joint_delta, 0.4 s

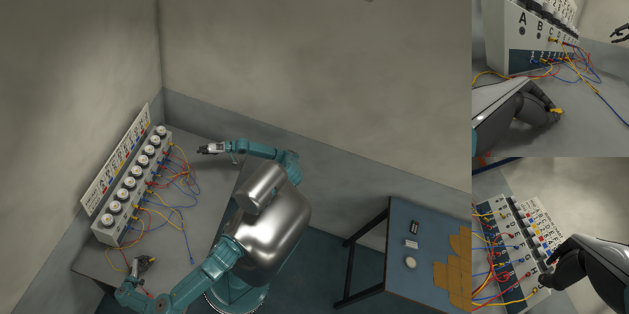R joints 22 49 -24 121 54 -27 -18, 518 -168 247, 65 29 -70, 40 66 63, 13, tips 15 27 124, 16 66 126, 6 44 74. L joints 17 60 -41 58 -30 64 127, 364 372 13, -24 -80 -56, -96 29 0, 0, tips 15 -37 124, 16 -59 125, 6 -44 69. Torso joints 349. Base. Camera -80 610 1726, 25 -50 -83, -78 -62 14

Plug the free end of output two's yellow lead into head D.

R500500500500500500500500t500500501i500500500m500500500 L489514505524508487506500t503473487i505526488m500500495
